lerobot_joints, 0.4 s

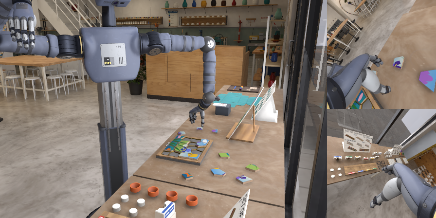R joints 109 69 -67 108 -94 98 -142, 479 -340 638, 0 0 -100, 100 0 0, 96, tips 15 -12 123, 21 106 124, 4 106 125, -13 107 122, -28 104 102. L joints -49 91 -32 94 -79 44 9, 17 536 74, 0 -1 -100, 96 28 0, 73, tips 15 -3 125, 24 -91 126, 6 -91 125, -10 -40 66, -21 -39 60. Torso joints 914. Camera 1532 -256 696, -90 33 -29, 35 94 -1
{"right_j1.pos": 109.3, "right_j2.pos": 69.0, "right_j3.pos": -67.0, "right_j4.pos": 108.1, "right_j5.pos": -94.0, "right_j6.pos": 98.0, "right_j7.pos": -142.4, "right_grip.pos": 100, "right_thumb_x.pos": 15.0, "right_thumb_y.pos": -12.0, "right_thumb_z.pos": 123.1, "right_index_x.pos": 21.1, "right_index_y.pos": 105.6, "right_index_z.pos": 124.2, "right_middle_x.pos": 4.0, "right_middle_y.pos": 106.3, "right_middle_z.pos": 125.3, "right_ring_x.pos": -12.5, "right_ring_y.pos": 106.7, "right_ring_z.pos": 121.6, "right_little_x.pos": -28.1, "right_little_y.pos": 104.4, "right_little_z.pos": 102.2, "left_j1.pos": -49.4, "left_j2.pos": 90.5, "left_j3.pos": -32.2, "left_j4.pos": 94.5, "left_j5.pos": -79.3, "left_j6.pos": 44.0, "left_j7.pos": 8.7, "left_grip.pos": 76, "left_thumb_x.pos": 14.6, "left_thumb_y.pos": -2.6, "left_thumb_z.pos": 124.5, "left_index_x.pos": 23.9, "left_index_y.pos": -91.0, "left_index_z.pos": 125.5, "left_middle_x.pos": 6.5, "left_middle_y.pos": -91.0, "left_middle_z.pos": 125.1, "left_ring_x.pos": -9.9, "left_ring_y.pos": -40.4, "left_ring_z.pos": 66.2, "left_little_x.pos": -21.1, "left_little_y.pos": -38.7, "left_little_z.pos": 59.7, "t1.pos": 913.9}

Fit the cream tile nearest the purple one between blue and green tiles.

{"right_j1.pos": 109.3, "right_j2.pos": 69.0, "right_j3.pos": -67.0, "right_j4.pos": 108.1, "right_j5.pos": -94.0, "right_j6.pos": 98.0, "right_j7.pos": -142.4, "right_grip.pos": 100, "right_thumb_x.pos": 14.9, "right_thumb_y.pos": -12.0, "right_thumb_z.pos": 123.1, "right_index_x.pos": 21.1, "right_index_y.pos": 105.6, "right_index_z.pos": 124.3, "right_middle_x.pos": 3.9, "right_middle_y.pos": 106.3, "right_middle_z.pos": 125.3, "right_ring_x.pos": -12.6, "right_ring_y.pos": 106.7, "right_ring_z.pos": 121.6, "right_little_x.pos": -28.2, "right_little_y.pos": 104.3, "right_little_z.pos": 102.2, "left_j1.pos": -49.7, "left_j2.pos": 85.1, "left_j3.pos": -34.6, "left_j4.pos": 95.2, "left_j5.pos": -112.5, "left_j6.pos": 45.0, "left_j7.pos": 9.6, "left_grip.pos": 76, "left_thumb_x.pos": 14.7, "left_thumb_y.pos": -2.3, "left_thumb_z.pos": 124.6, "left_index_x.pos": 23.9, "left_index_y.pos": -91.4, "left_index_z.pos": 125.6, "left_middle_x.pos": 6.4, "left_middle_y.pos": -91.2, "left_middle_z.pos": 125.2, "left_ring_x.pos": -9.9, "left_ring_y.pos": -40.4, "left_ring_z.pos": 66.3, "left_little_x.pos": -20.8, "left_little_y.pos": -38.7, "left_little_z.pos": 59.7, "t1.pos": 913.9}
